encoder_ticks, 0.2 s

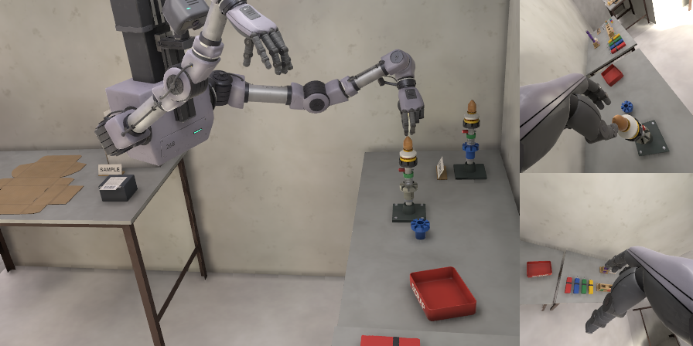R joints 117 -11 35 -2 -115 10, 607 -156 1542, 0 0 -100, 100 0 0, 96, tips 15 -12 123, 26 105 124, 5 106 125, -16 106 122, -40 102 103. L joints 64 43 47 57 -105 -67, 569 576 1087, 0 1 -100, -64 77 0, 39, tips 16 -23 124, 23 -77 125, 5 -77 124, -11 -40 65, -27 -37 58. Torso joints 470. Base. Camera 1471 -1135 1912, -62 65 -44, 76 64 -13
3382,1927,2443,2025,738,2158,96,15,-12,123,26,105,124,5,106,125,-16,106,122,-40,102,103,2774,2534,2584,2699,850,1283,39,16,-23,124,23,-77,125,5,-77,124,-11,-40,65,-27,-37,58,470,0,0,2048

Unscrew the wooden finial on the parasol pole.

3382,1927,2443,2025,738,2158,96,15,-12,123,26,105,124,5,106,125,-16,106,122,-40,102,103,2772,2534,2585,2700,851,1283,46,14,-16,124,24,-77,126,5,-79,125,-11,-40,67,-27,-38,60,470,0,0,2048
